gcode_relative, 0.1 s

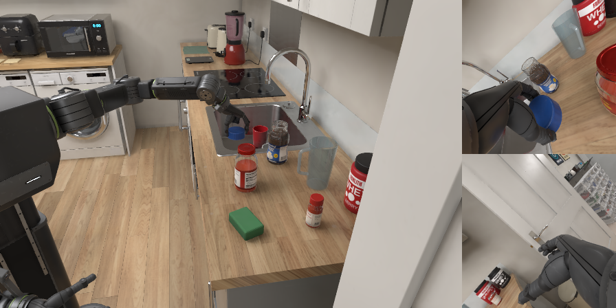R 445 -15 141, 31 95 0, 95 -31 0, 78, tips 13 -6 105, 17 84 106, 3 84 105, -11 85 102, -23 83 88. L 276 686 146, 0 -1 -100, -52 -85 1, 60, tips 13 -4 105, 20 -76 105, 5 -76 105, -8 -35 48, -18 -35 43. Camera 875 -181 680, -50 70 -51, 81 58 0

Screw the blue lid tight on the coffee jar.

T1 G91 G1 X0.0 Y0.0 Z0.0 A0.0 B0.0 C0.0 S78.0
T2 G91 G1 X7.7 Y14.1 Z9.8 A0.0 B-0.1 C3.8 S44.0
T2 M100 (thumb) 0.0 -2.9 0.0
T2 M100 (index) -0.9 1.0 0.0
T2 M100 (middle) 0.0 2.1 0.1
